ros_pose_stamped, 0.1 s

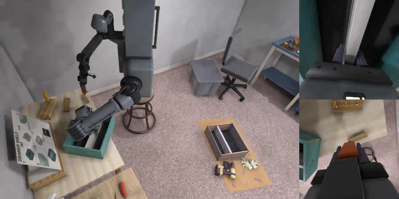R 492 -219 1076, 24 9 -97, 33 -94 -1, 46. L 339 172 948, 0 0 -100, 99 -16 0, 32. Base. Camera -13 1000 2222, -5 -69 -72, -100 2 5
right_pose: {position: {x: 0.4923, y: -0.2194, z: 1.0758}, orientation: {x: -0.978, y: -0.166, z: -0.125, w: 0.025}}
right_gripper: {position: 0.0462}
left_pose: {position: {x: 0.3394, y: 0.1717, z: 0.9478}, orientation: {x: 0.762, y: 0.648, z: 0.001, w: 0.002}}
left_gripper: {position: 0.0319}
base: {forward: 0.0000, left: 0.0000, turn_left: 0.000}

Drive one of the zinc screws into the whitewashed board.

right_pose: {position: {x: 0.4913, y: -0.2198, z: 1.0914}, orientation: {x: -0.978, y: -0.166, z: -0.126, w: 0.025}}
right_gripper: {position: 0.0364}
left_pose: {position: {x: 0.3391, y: 0.1717, z: 0.9480}, orientation: {x: 0.762, y: 0.648, z: 0.001, w: 0.001}}
left_gripper: {position: 0.0001}
